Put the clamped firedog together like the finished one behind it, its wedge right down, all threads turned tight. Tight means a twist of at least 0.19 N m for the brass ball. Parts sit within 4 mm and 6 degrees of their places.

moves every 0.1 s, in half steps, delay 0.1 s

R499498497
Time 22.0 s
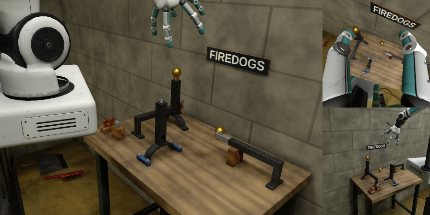C523 R518528491536585539518535408158t500410647i585472647m553573647r447573647l415472647e432439396

B495498500
B483494500
B471490500
B466488500
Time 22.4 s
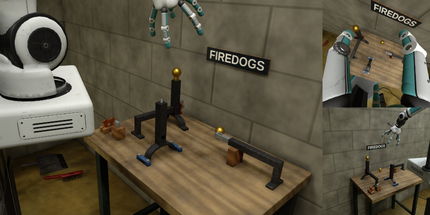C523 R515529489535585539518535408158t500410647i585472647m553573647r447573647l415472647e429439394

B472490500
B487495500
hold
hold
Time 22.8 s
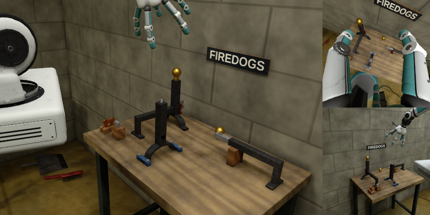C523 R505527480536584540518535408158t500410647i585472647m553573647r447573647l415472647e420439386

hold
hold
hold
hold
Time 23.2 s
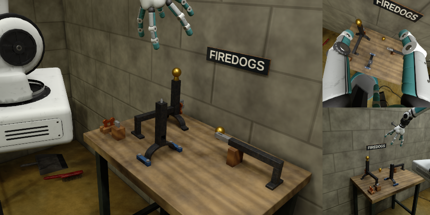C523 R507528482536585539518535408158t500410647i585472647m553573647r447573647l415472647e421439387

hold
hold
hold
Ri505499498l495499498
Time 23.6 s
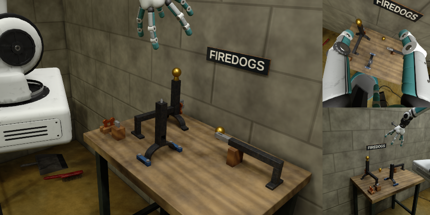C523 R507528482536585539518535408158t500410647i585472647m553573647r447573647l415472647e421439387

Ri513496493l487496493
Ri519494489l481494489
Ri518494489l482494489
Ri512496491l488496491
Ri509497492l491497492
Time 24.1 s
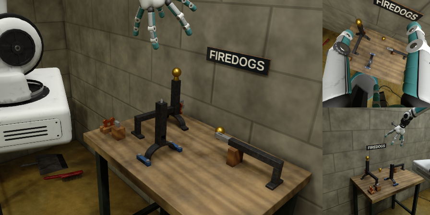C523 R507528482536585539518535408158t500410647i603467637m553573647r447573647l397467637e421439387

Rl496498496
Ri504499497l496499497
R502500497t500502500i505498495m499499500r501499500l495498495
R511504498496494499500t500505500m497496500r503496500
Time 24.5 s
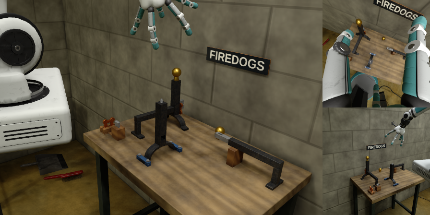C523 R507528482536585539518535408158t500410647i608465633m553573647r447573647l391464633e421439387

R523510498489488498500t500508500m495493500r505493500
R533516498485482497500t500510500m494492500r506492500l499500499
R539522495484478499500t500510500m494492500r506492500
R545528494482474498500t500508500m494492500r506492500
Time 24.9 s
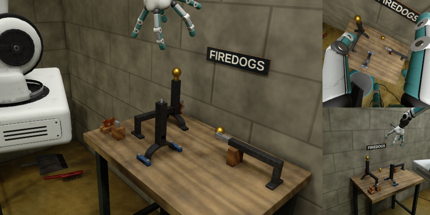C523 R511530482534587536526528408146t500419647i612463629m547565647r453565647l387463629e424439391

R548534493482470498500t500506500m494492500r506492500
R548536489481468500500t500505500m494491500r506491500
R547538488483468501500t500506500m494491500r506491500
R545540486484468502500t500507500m494491500r506491500
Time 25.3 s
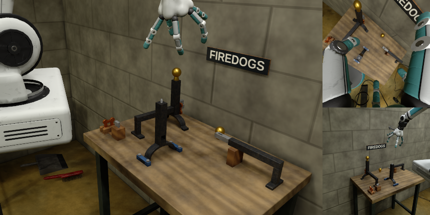C523 R521538480527591530546516413123t500429647i613463629m540555647r460555647l387463629e434440399

R543542485484468502500t500508500m493491500r507491500
R542544484486466503500t500508500m493491500r507491500
R539544485489466502500t500508500m493491500r507491500
R540544483489466502500t500508500m493491500r507491500
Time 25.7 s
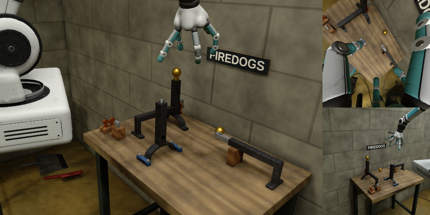C523 R531547478518595525566507425099t500438647i613463629m532544647r468545647l387463629e446443407

R540542483490466501500t500508500m493491500r507491500
R542542484490464501500t500509500m493490500r507490500
R543542485493464500500t500510500m493490500r507490500
R544544484493464500500t500510500m497495500r503495500
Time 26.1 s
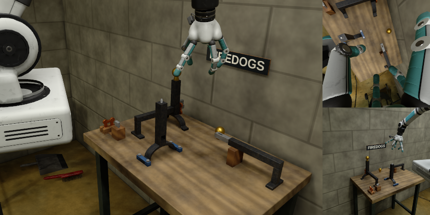C523 R540557475510597521584503445074t500448647i613463629m524534647r476534647l387463629e458448412

R544542484493464500500t500511499m497495499r503495499
R544542484494464498500t500511499
R544542484494466498500t500506500
R544544484492466497500t500505500m499499500r501499500
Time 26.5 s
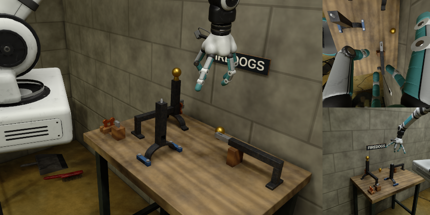C523 R550567472505598518595501470054t500462646i613463629m520527647r480527647l387463629e469456416

R546544485492464497500t500501500
R547544483495464497500t500506498i498501502m496495498r504495498l502501502
R547544480495464497500t500501500i501500500m499500500r501500500l499500500
R546546478495464497500t500503499i500500501m499498499r501498499l500500501
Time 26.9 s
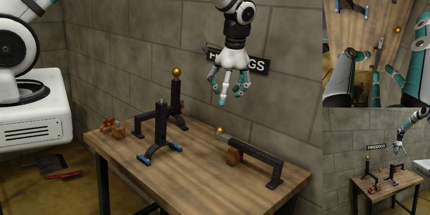C523 R561578469501599513600499500045t500468646i612464630m517524646r483524646l388464630e482467420

R546546478492464497500t500500501i501500499m502502501r498502501l500500499
R544548477492464497500t500500501
R543548478495464497500
R543548475495466497500i502499498l499499500
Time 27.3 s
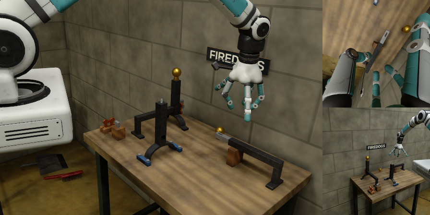C523 R570588465500600509597498524046t500468646i611464631m518525646r482525646l388464630e489476421

R540550472492466497500i502499498l501500501
R538550472492466497500l500500501
R534548474494468498500i503499497
R527546477494474498500
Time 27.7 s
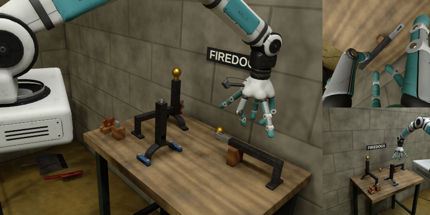C523 R579599459500600504587499549048t500468647i610464632m519525646r481525646l388464630e497488421

R520546480496480499500
R513544487498488499500i503499497
R506542492498492499500
R502534494
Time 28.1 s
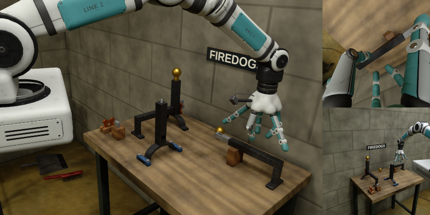C523 R584610456499600500579500562048t500468647i611464631m519525646r481525646l387463629e502498422

R499524497
hold
R498500499
hold
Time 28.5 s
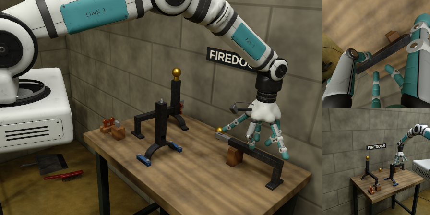C523 R585615455500600500578501563048t500468647i611464631m519525646r481525646l387463629e503502422

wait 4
R498496496
hold
R498496496
hold
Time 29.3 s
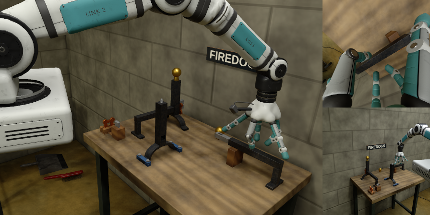C523 R585615455500600500578500563048t500468647i611464631m519525646r481525646l387463629e503501422

hold
R501512498501500498500
R502528501
R500536500
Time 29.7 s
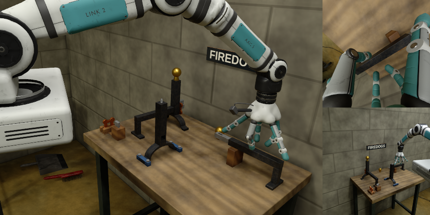C523 R585618455500600500578500563048t500468647i611464631m519525646r481525646l387463629e503503422

R498534499
R499528497
R499522497
R499512497
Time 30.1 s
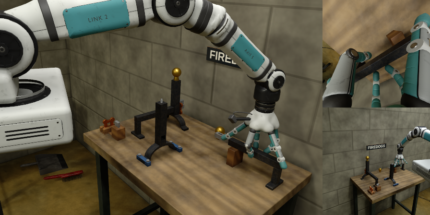C523 R585624455500600500578500563048t500468647i611464631m519525646r481525646l387463629e504507423

hold
hold
Rt500502500m499499500r501499500
Rt500505500m497496500r503496500
Rt500505500
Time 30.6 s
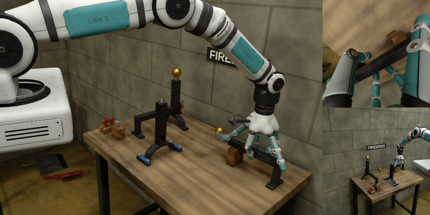C523 R585626455500600500578500563046t500469647i611464631m518525646r482525646l387463629e504509423

Rt500505500m497496500r503496500
Rt500505500m497496500r503496500
Rt500505500m497496500r503496500
Rt500505500m497496500r503496500
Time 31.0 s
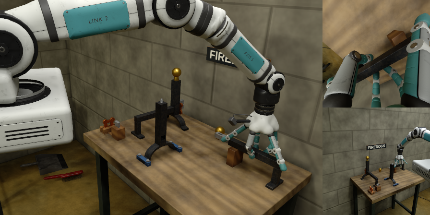C523 R585625455500600500578500563034t500476647i611464631m515520647r485520647l387463629e504509423

Rt500505500i502500498m497496500r503496500
Rt500505500m499500500r501500500
R497498498t500506500
Rt500509495i501499499m494492496r506492496l501500501
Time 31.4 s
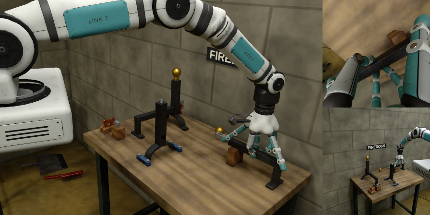C523 R585625455500600500578500563027t500482648i611465631m513519647r487519647l387463629e504509423

Rt500517488i498500501m489483490r511483490l504501503
Rt500524482i495501504m486478484r515478484l507502506
Ri494502505m488480486r512480486
Ri494502505m489480487r510480487l506502505
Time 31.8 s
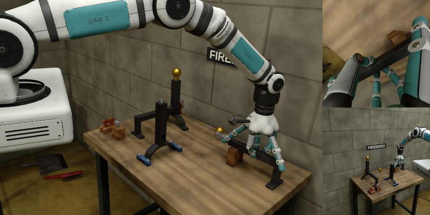C523 R585626455500600500578500563021t500483646i607465634m510517646r491517645l392465634e504509423

Ri494502505l506502505
Ri494502504m491480487l506502505
R497492498r508479487l506502504
R489480495m491479487l502501502
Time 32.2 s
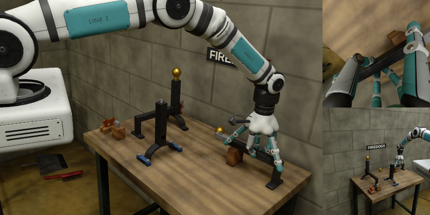C523 R585626455500600500578500563021t500483646i599468640m509517646r491517645l400467640e504508423

R479468491i496501503l501500500
R458468484i495502503r508479488l502501501
R437476480i497501502m492479488
R419480473i500500499m493479488l504502503
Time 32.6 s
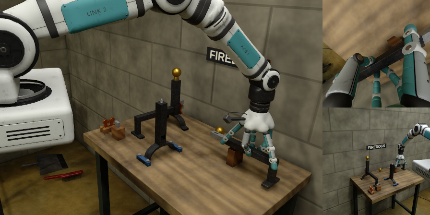C523 R578623453500600500578500563021t500482646i595469643m509516646r491516646l402468641e502501422

R415482473t500525483i499500500r507479487l504501502
R413486472
R413492472i496501502m493479487l501500500
R416492471r506479487l502501501
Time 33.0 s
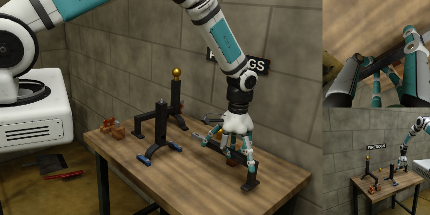C523 R558622447501600500578499563021t500482646i594469643m509516646r491516646l406470643e495483420

R416494471
R423494478i497501501m494479487l503501501
R437496487
R453498495498500499500r505479488l503501501
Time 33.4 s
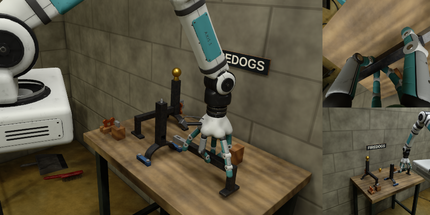C523 R543623443501600500578499563021t500482646i590471645m510516646r490515646l409471644e491476419

R464500500
R480496501m495479488
hold
hold
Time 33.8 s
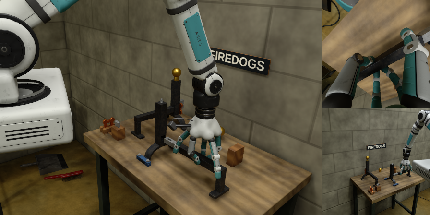C523 R537624443501600499578499563021t500482646i589471645m510515646r490515646l411471645e488474421

hold
Rm496478488r504479488
hold
hold
R493490507497500501500
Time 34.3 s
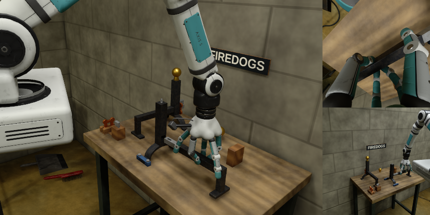C523 R537624443501600499578499563021t500482646i589471645m510515646r490515646l411471645e488474421

R487492516m497478488r503479488
R485492519
R487490513
R487490513
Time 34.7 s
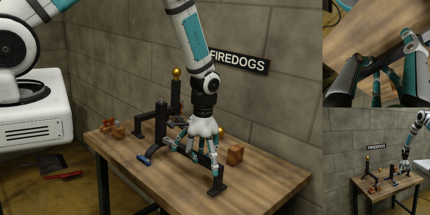C523 R535625446501600498578501563021t500481646i589471645m510515646r490515646l411471645e487474423

R481490518
R472492527t500526483m489483487r513483487
R466492533
R464492536
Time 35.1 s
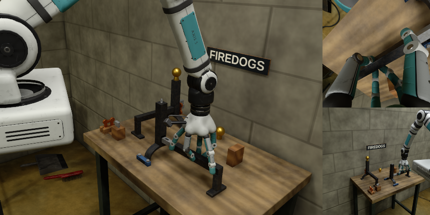C523 R533624449501600498578500563020t500481646i589471645m506515645r487515646l411471645e486474425

R466496537m498482490r512481487
R469500532501500503500m500482491
R472504527m501483493
R475506524
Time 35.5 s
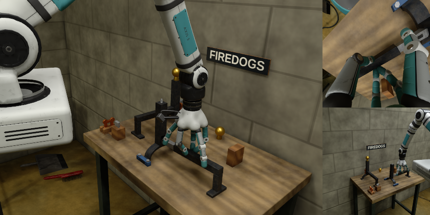C523 R528623455501600498577500563018t500482646i589471645m501515642r489515646l411471645e483473428

R478506519503502502500t500519486m496492494r511483487
Rt500518487m497499498
R492502504
R494510498t500514490m497497498r507486490
